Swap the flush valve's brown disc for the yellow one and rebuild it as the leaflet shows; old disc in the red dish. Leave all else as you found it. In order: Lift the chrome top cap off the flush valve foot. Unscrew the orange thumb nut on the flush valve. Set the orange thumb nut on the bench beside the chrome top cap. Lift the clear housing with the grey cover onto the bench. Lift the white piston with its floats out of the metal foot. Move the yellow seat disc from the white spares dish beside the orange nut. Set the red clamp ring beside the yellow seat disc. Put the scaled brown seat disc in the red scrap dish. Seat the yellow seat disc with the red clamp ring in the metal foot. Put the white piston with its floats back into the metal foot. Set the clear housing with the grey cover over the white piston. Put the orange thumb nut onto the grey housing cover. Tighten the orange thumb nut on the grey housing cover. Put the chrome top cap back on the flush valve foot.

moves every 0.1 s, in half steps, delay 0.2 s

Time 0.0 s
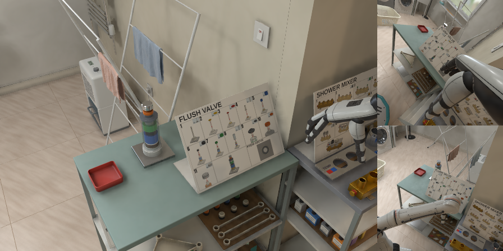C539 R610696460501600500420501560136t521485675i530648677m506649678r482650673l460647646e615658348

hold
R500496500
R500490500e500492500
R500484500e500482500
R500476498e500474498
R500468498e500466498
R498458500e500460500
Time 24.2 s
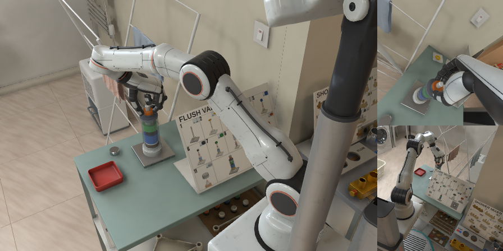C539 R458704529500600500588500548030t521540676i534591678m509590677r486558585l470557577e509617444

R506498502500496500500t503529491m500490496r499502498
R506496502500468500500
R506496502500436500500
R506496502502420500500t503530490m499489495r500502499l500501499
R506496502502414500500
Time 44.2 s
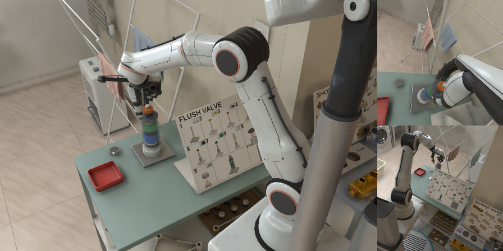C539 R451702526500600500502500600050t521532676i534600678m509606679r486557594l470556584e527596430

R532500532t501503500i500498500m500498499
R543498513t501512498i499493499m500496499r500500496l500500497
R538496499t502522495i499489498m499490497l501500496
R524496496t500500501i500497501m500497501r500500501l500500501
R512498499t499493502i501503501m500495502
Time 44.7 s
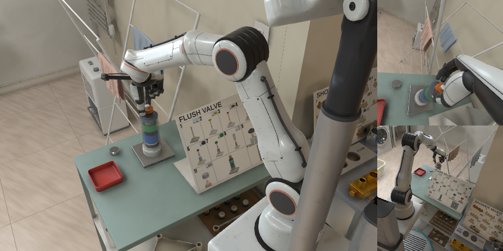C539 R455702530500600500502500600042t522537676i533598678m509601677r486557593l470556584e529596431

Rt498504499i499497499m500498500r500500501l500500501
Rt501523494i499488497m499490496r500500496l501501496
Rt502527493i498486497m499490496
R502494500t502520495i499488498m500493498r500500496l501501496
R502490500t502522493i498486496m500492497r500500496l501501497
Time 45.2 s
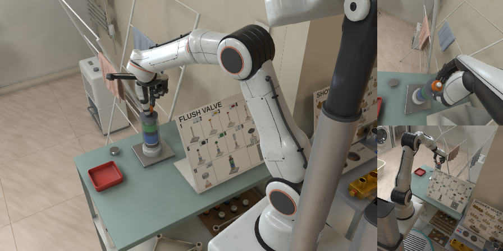C539 R458702529500600500502500600032t522541676i533594678m509593677r486557592l470556582e531595430

R502490500t503526492i498485495m500490496r500501496l500501497
Rt503528491i497484495r500501496l500501497
Rm500489496r500501496l500501497
Rt504529490i497484495r499501496l500501497
R502494500t504530490i498483495r499501497l500501497
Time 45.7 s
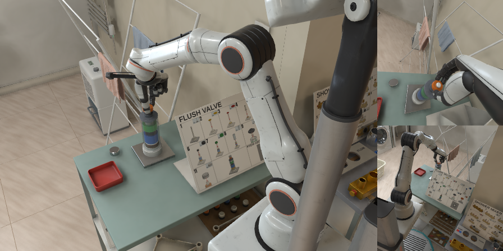C539 R458701529500600500503500600030t521542676i534593678m509592676r486558585l470558577e531595430

R502480500r499501497
R502462500r500502498
R496450498500502500500
R486452499500506500500
R460474499500510500500
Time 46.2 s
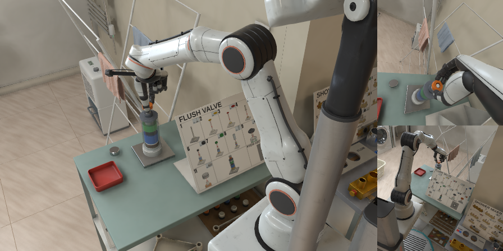C539 R458697529500600500503500600029t521542676i535593678m509592676r486559580l469559573e532594429

R436498499500512498500t505530490m499488496r499501499
R418524498500514498500
R408540497500518500500
R414560496500518500500
R428576497500518502500t506530490i496481494m500490496
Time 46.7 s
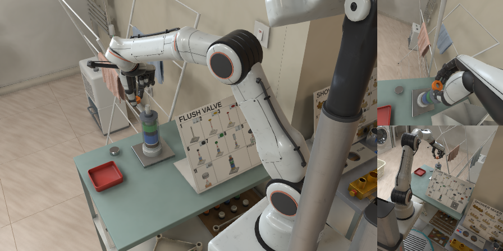C539 R445692530500600500512500599029t521542676i535593678m508591677r485560579l469559573e522600432

R446592500500518502500
R460598501500518502500
R472604498502518502500
R482604499502518502500
R490600501500518502500
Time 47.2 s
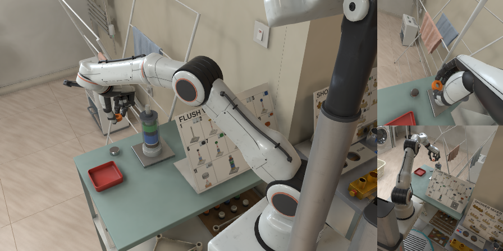C539 R426714530501600499530501595028t522542676i534593678m508590676r485560579l469559573e503621440

R494596500500516502500
R498578500500512502500
R502554498502508500500
R504526500502504500500
R502506500500502502500t504530490m501491496
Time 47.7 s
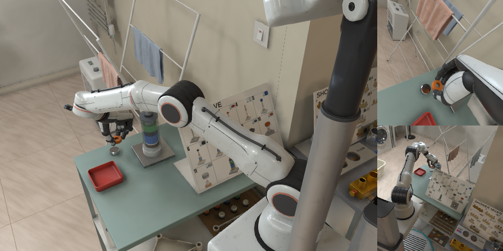C539 R422741529500600499545500589028t522542676i534593678m508590676r485560579l469559573e493640444

hold
hold
hold
R486506499
R474516500
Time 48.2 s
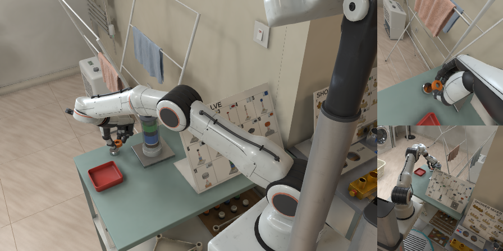C539 R423745530500600500547500588029t522542676i535593678m508591676r485560579l469559573e492642445

R476524500
R488524503
R498520502
R502512500
R502504500
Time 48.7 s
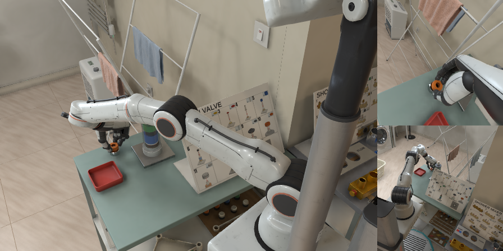C539 R418750530500600500547500588029t522542676i535593678m508591676r485560579l469559573e489652445

hold
R504500500
hold
Rt504523493i497485496m500493498
Rt501508498i499495499m500498499
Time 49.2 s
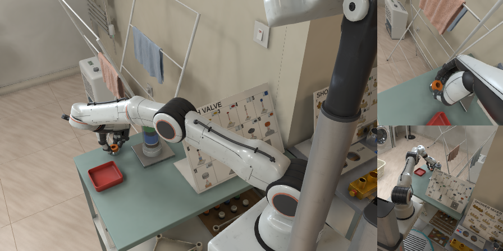C539 R417751530500600500547500588029t522542676i535593678m508591676r485560579l469559573e489653445

Rt500499500i500501500m500501500
Rt500499500i500501500m500501500
Rt500499500i500502500m500502500
Rt500498500i500502500m500503500
Rt500494500i499505500m500507501r500499502l500499502
Rt500493500i499505500m501508501r501496504l500500504
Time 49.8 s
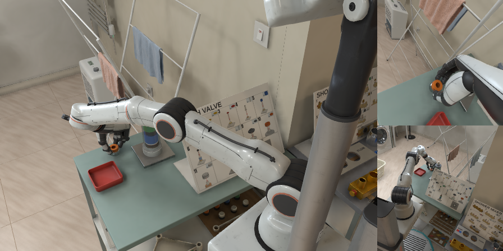C539 R418752530500600500547500588034t522540676i535596678m508593676r485560579l469559573e489653445

R502496500i499503500m501504501r500498508l500499505
Rr500499506l500499505
Ri500499500r500500504l501497507
Rr500500503l501498504
Rr500500503l501498504
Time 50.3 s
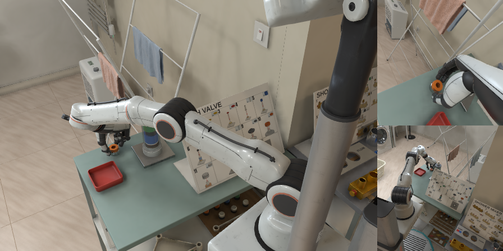C539 R417752530500600500547500588046t521533676i534601678m509600678r486558587l468558579e489653445

Rt500500501r500500503l501500502
Rr500500503l501500502
R504494500r500500503
R504480500m500501500
R502462500t500498500i500502500m500503501
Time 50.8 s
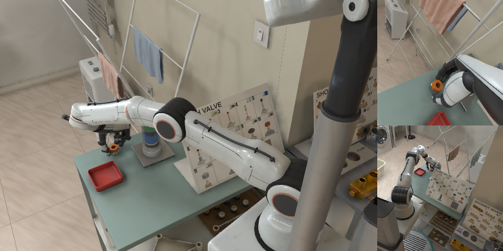C539 R417752530500600500547500588046t521532677i534600678m509600678r486557592l470556584e489653445

R504438500500502500500t500492500i500508500m500508501
R506420498t500487500i500513500m500513500
R508406499500504500500t500485500i500515500m500515500
R512398499500506500500
R520398499498506498500m500505500
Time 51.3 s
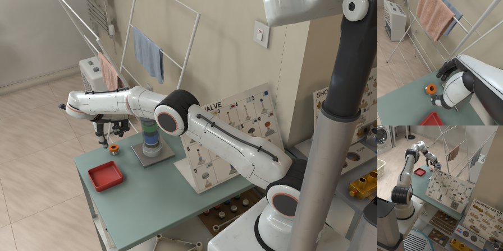C539 R418737530500600500548500588067t521523677i534610678m509611678r486557593l470556585e491646444

R526398500498506498500
R534400500500506500500
R544406499500506500500
R556410498
R566418499498504498500
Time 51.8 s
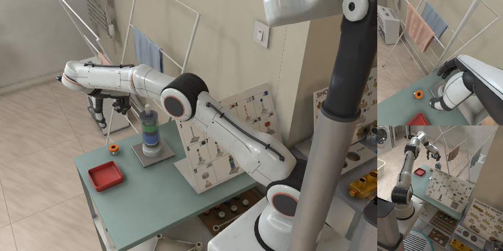C539 R424709530499600501553500585082t521515677i534618678m509618678r486557593l470556585e496632442

R578430500498506498500
R590444502500508498500
R592464499500506498500
R592478499500506498500
R576492499
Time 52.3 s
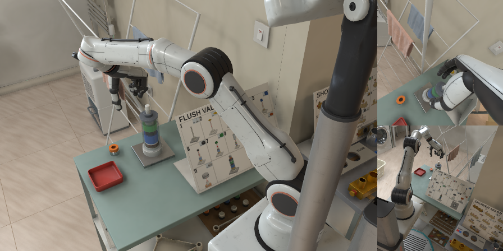C539 R444691530499600501557500582082t521515677i534618678m509618678r486557593l470556585e510612438

R556498500
R530500500
R512498499500502498500
hold
hold
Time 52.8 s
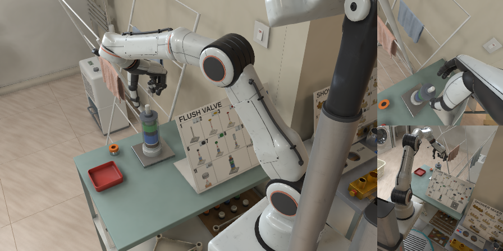C539 R458689529499600500559500581082t521515677i534618678m509618678r486557593l470556585e521602434

hold
R500520500
R498542500
R500564498
R502570498500500500500
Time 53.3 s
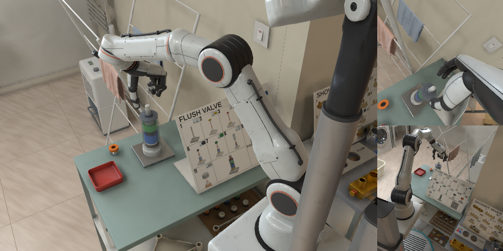C539 R458692529500600500559500581082t521515677i534618678m509618678r486557593l470556585e520603434

R504574500
R502568500
R502554498
R502536498
R502522500
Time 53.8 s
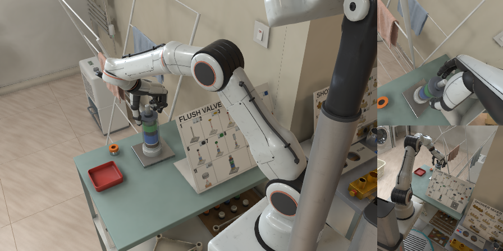C539 R458712529500600500559500581082t521515677i534618678m509618678r486557593l470556585e516607438

R504514500
R504508500
hold
hold
Rt500504500i500497500m500497500
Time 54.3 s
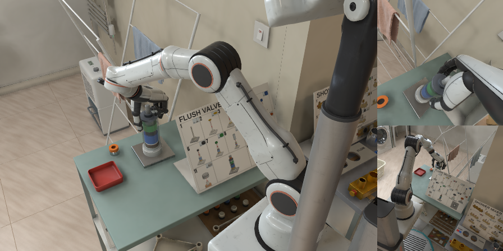C539 R458717529500600500559500581082t521515677i534618678m509618678r486557593l470556585e514609439

Rt500510500i500492500m500491500
Rt500513500i500488500m500488500
Rt500503499i499498499m500498499
Rt501513498i499494499m500495498r500500497l500500497
Rt502526495i499488498m499489497r500500496l501500496
Rt502534492i499483497m499484496r500500496
